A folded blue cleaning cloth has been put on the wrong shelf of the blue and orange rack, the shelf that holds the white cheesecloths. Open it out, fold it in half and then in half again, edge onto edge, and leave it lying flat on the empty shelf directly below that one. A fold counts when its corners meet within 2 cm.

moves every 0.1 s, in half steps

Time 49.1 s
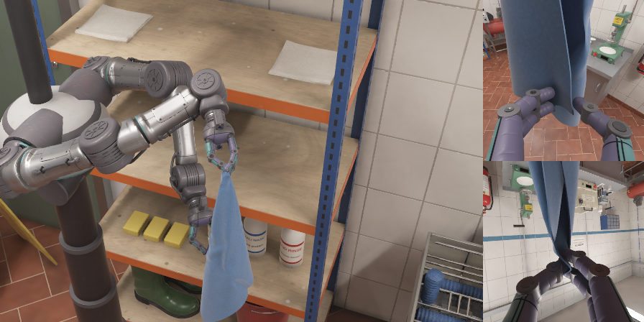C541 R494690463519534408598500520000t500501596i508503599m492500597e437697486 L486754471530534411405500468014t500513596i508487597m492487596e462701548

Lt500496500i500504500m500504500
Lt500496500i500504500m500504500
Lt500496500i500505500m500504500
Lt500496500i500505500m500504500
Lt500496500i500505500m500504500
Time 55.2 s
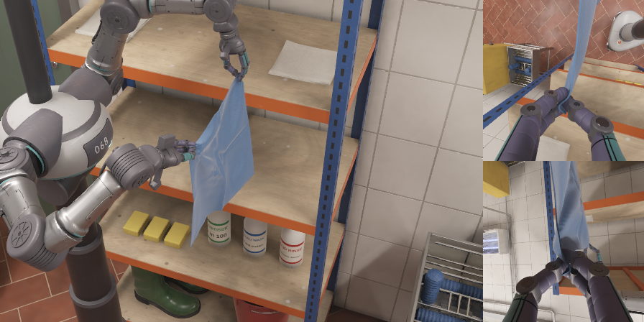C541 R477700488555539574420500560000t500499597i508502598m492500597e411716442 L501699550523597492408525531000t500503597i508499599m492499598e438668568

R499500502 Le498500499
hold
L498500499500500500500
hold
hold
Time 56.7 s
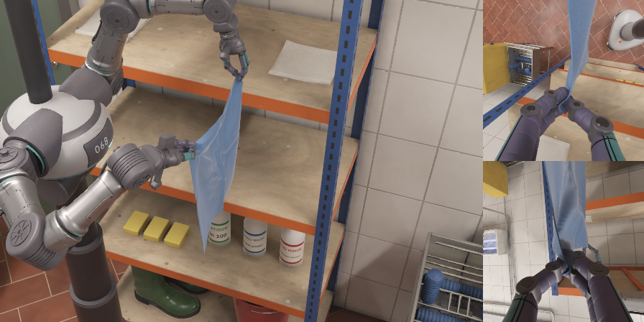C541 R477700488555539574420500559000t500499597i508502598m492500597e411716442 L501700550523597492408525531000t500503597i508499599m492499598e438668567

hold
hold
hold
hold
hold
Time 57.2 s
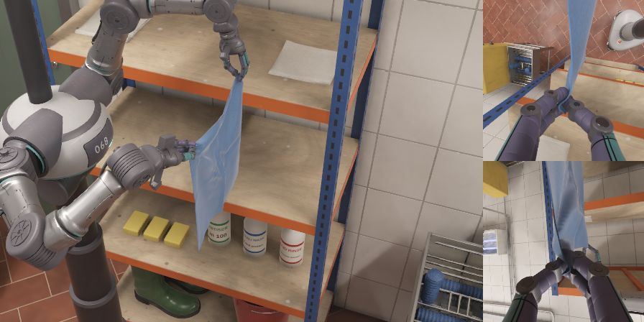C541 R477700488555539574420500559000t500499597i508502598m492500597e411716442 L501700550523597492408525531000t500503597i508499599m492499598e438668567

hold
hold
hold
hold
hold
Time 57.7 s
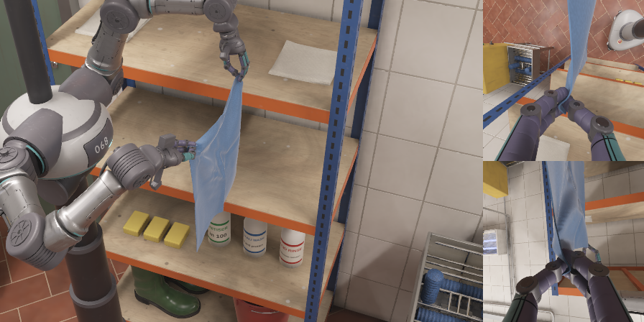C541 R477700488555539574420500559000t500499597i508502598m492500597e411716442 L501700550523597492408525531000t500503597i508499599m492499598e438668567

hold
hold
hold
hold
hold
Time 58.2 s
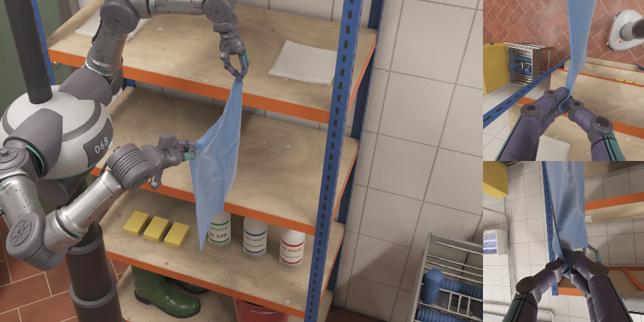C541 R477700488555539574420500559000t500499597i508502598m492500597e411716442 L501700550523597492408525531000t500503597i508499599m492499598e438668567

hold
hold
hold
hold
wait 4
R500504500 L499504502
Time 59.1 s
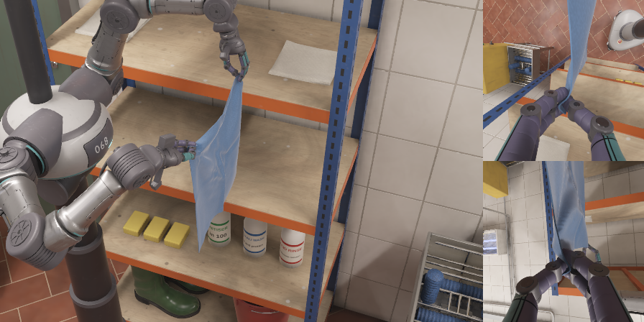C541 R477700488555539574420500559000t500499597i508502598m492500597e411716442 L501700550523597492408525531000t500503597i508499599m492499598e438668567

R500510500e502516501 L499510502e500512500
R500518500e502524501 L500518500e502522501
R499524502e502528501 L500524500e502530501
R497528501e500532500 L500528500e500532500
R497534501e500538500 L500536500e500538500
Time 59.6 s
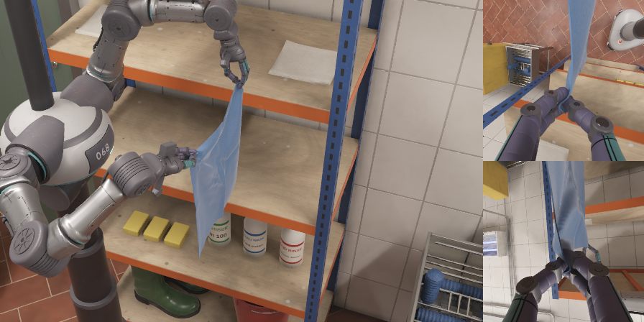C541 R477706488555539574420500559000t500499597i508502598m492500597e411722442 L501705550523597492408525531000t500503597i508499599m492499598e438674567

R500542500e498542499 L498542499e500540500
R500548500e498544499 L497548501e498542499
R500552500e497548497 L499552502e498542499
R500548500e498546499 L500548500e498542499
R500542500e498542499 L500540500e500540500
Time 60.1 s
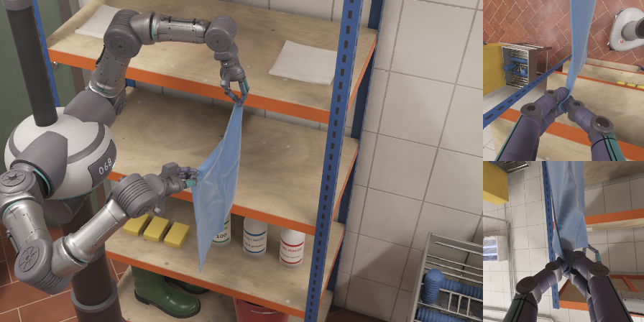C541 R477719488555539574419500559000t500499597i508502598m492500597e410734442 L501718550523597492408525531000t500503597i508499599m492499598e438685567

R498538499e500540500 L500538500e500540500
R497538501e500540500 L499540502e500540500
R499540502e500542500 L499540502e500540500
R500538500e500540500 L498538499e500540500
R500540500e500540500 L498540499e500540500
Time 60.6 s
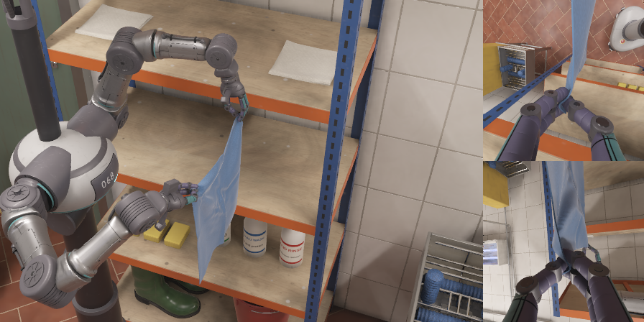C541 R477729488555539574420500559000t500499597i508502598m492500597e410745442 L501729550523597492408524531000t500503597i508499599m492499598e438696567

R500540500e500540500 L500538500e500540500
R500538500e500540500 L500536500e500540500
R500540500e498540499 L500540500e500540500
R497540501e498542499 L499542502e500540500
R497538501e500542500 L499540502e500540500
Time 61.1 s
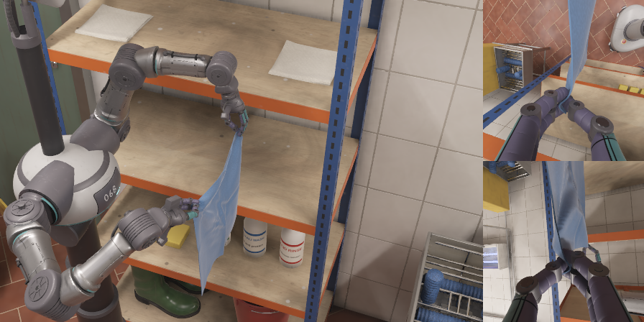C541 R477741488555539574420500559000t500499597i508502598m492500597e410756442 L501740550523597492408524531000t500503597i508499599m492499598e438706567

R500538500e500540500 L498538499e500540500
R500540500e500540500 L500538500e500540500
R500540500e500540500 L500538500e500540500
R500538500e500540500 L500540500e500540500
R500538500e500540500 L500540500e500540500
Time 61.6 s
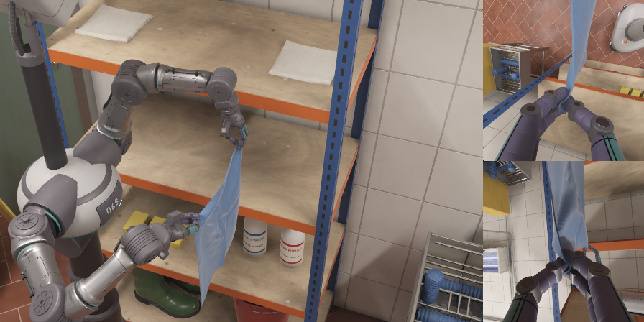C541 R477751488555539574420500559000t500499597i508502598m492500597e410767442 L501751550523597492408525531000t500503597i508499599m492499598e438717567

R499538502e500540500 L499538502e500540500
R499540502e498540499 L497538501e500540500
R500538500e500540500 L498538499e500542500
R498540499e500542500 L500542500e500542500
R498540499e500542500 L500540500e500542500
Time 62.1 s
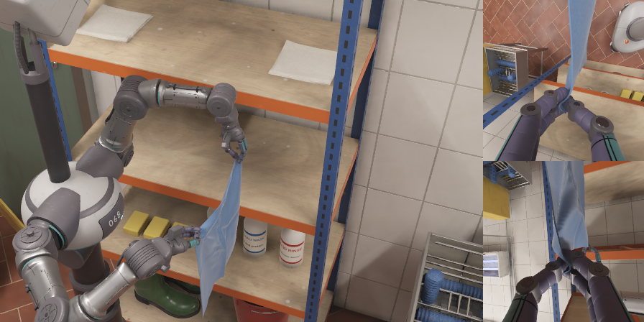C541 R477762488555539574419500559000t500499597i508502598m492500597e410778442 L501762550523597492408525531000t500503597i508499599m492499598e438728567

R500542500e498542499 L500542500e500542500
R500540500e500542500 L500540500e500542500
R500540500e500542500 L499540502e500540500
R500542500e498542499 L499540502e498540499
R499542502e498542499 L500542500e500540500
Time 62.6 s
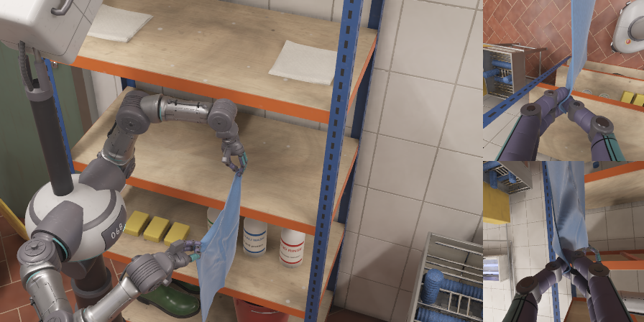C541 R477774488555539574420500559000t500499597i508502598m492500597e410789442 L501773551523597492408525531000t500503597i508499599m492499598e438740567

R499536502e500540500 L498538499e500540500
R500538500e500540500 L498538499e500540500
R498540499e500540500 L500538500e500540500
R498540499e498540499 L500540500e500540500
R500538500e500540500 L499538502e500540500
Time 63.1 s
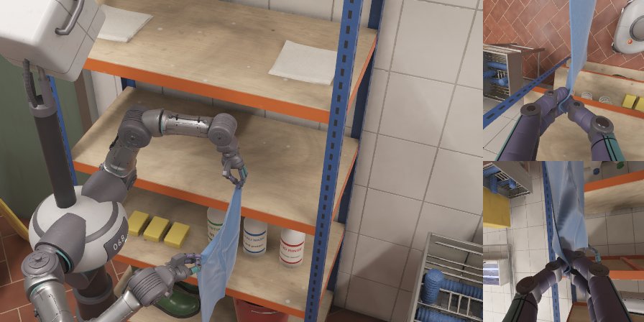C541 R477784488555539574420500559000t500499597i508502598m492500597e410800442 L501784550523597492408525531000t500503597i508499599m492499598e438750567

R500538500e500540500 L499538502e500540500
R499538502e500540500 L500538500e500540500
R500540500e500540500 L500540500e500540500
R500538500e500540500 L500538500e500540500
R500534500e502538501 L500534500e500540500
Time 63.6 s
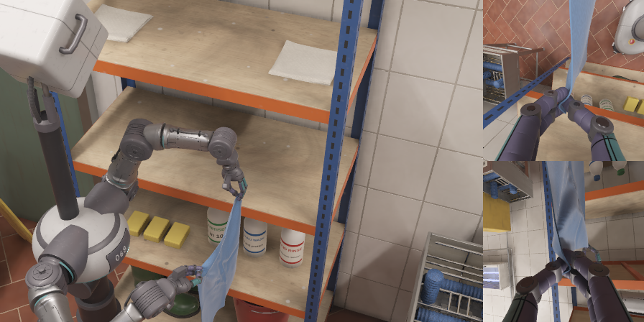C541 R477795488555539574420500559000t500499597i508502598m492500597e410810442 L501795550523597492408525531000t500503597i508499599m492499598e438761567

R499526502e503534503 L500528500e502540501
R499520502e502524501 L497520501e502530501
R500512500e500514500 L497512501e500518500
R498506499e498508499 L500506500
hold
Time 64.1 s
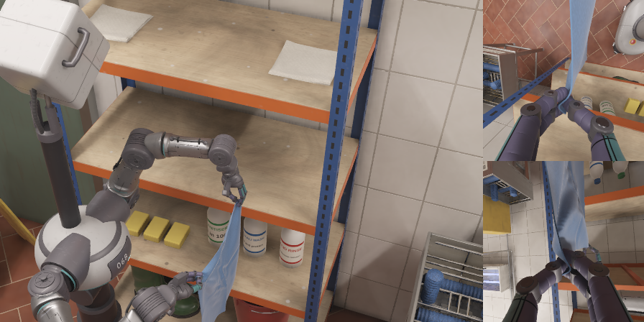C541 R477800488555539574420500559000t500499597i508502598m492500597e411816442 L501799550523597492408525531000t500503597i508499599m492499598e438768567

hold
hold
hold
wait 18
R503490511503500499500 L500490513494500487500
R505480523508498496500 L503480524487502475500
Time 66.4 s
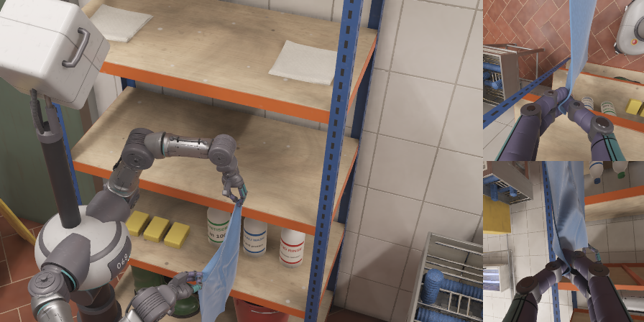C541 R477799488555538574420500559000t500499597i508502598m492500597e411816442 L502799551527596491409528530000t500503597i508499599m492499598e437767568

R505476529508496494500 L503480530484502472500e457482515
R505474529508496494500 L503480530482504471500e456496462
R509466537512496496500 L507468538478504459500e455508431
R510458545515496494500 L508454547472504445500e462510441
R512456554515496492500 L509452556469504439500e475506469
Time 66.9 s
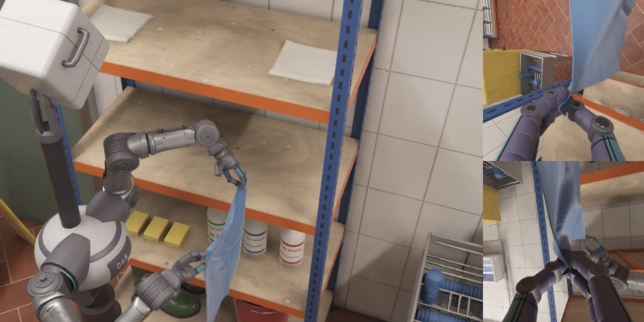C541 R480791498554528580417498556000t500499597i508502598m492499597e417813446 L503791561557577472426563524000t500503597i508499599m492499598e425767560

R512456554515496492500 L509454558469506439500e488502492
R512454552515494492500 L510456554469506441500e498498508
R513454551517494493500 L510456552469506441500e506494521
R510454552517496493500 L512456554471504442500e511490531
R510456552515496492500 L512458554471504442500e522492535
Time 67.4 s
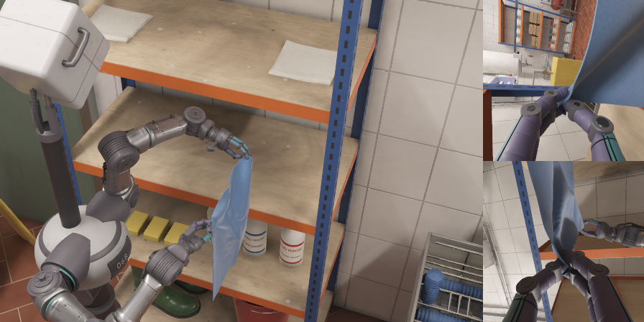C541 R483778512551512585415495552000t500499597i508502598m492499597e425809454 L507778575584526453472596502000t500503597i508499599m492499598e425766563

R509458556516496490500 L509462558469504441500e538498533
R507464563515496492500 L507466563471502446500e549504531
R500476576 L500476576480492466500e550508521
R496486589501500498500 L494486589486482485500e546510513
R491494598499502497500 L490492596487478494500e542512518
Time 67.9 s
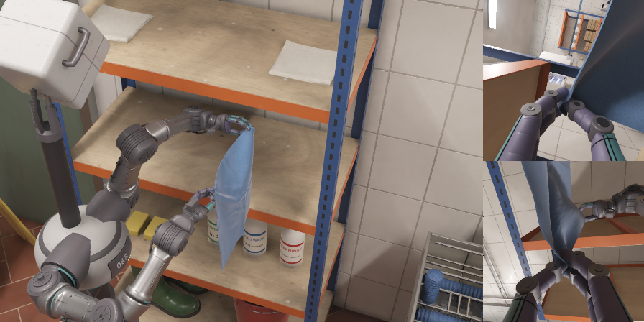C541 R484770531550502587413495550000t500499597i508502598m492499597e431803463 L508770595589483457509598481000t500503597i508499599m492499598e436767570

R487498603499504497500 L489496599487478496500e539512528
R487498605498502499500 L488498601489478496500e532508538
R487498603496502499500 L488500601489476496500e520504549
R488498601 L486500601489476496500e510502554
R483498598498502499500 L483498598490478497500
